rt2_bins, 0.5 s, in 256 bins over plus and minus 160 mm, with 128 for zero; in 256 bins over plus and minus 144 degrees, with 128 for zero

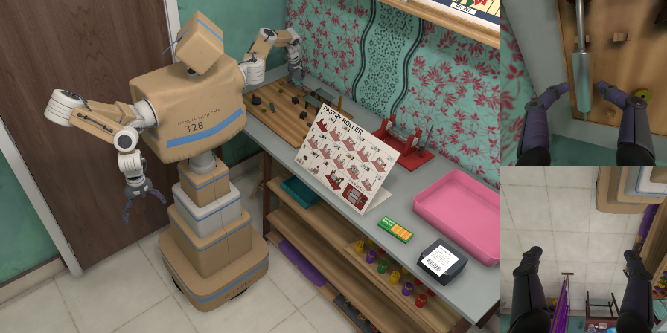R 273 -383 229, 0 0 -100, 0 100 0, 126, tips 0 -74 146, 0 74 147. L -214 770 58, 0 26 -97, 0 -97 -26, 41, tips 0 29 146, 0 -29 147. Base. Camera 1260 -642 1345, -58 42 -69, 60 80 -2

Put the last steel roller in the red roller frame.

0 128 128 128 128 128 128 0 128 128 128 128 128 128 128 133 111 128 128 128 171 128 128 128 128 128 128 128 128 128
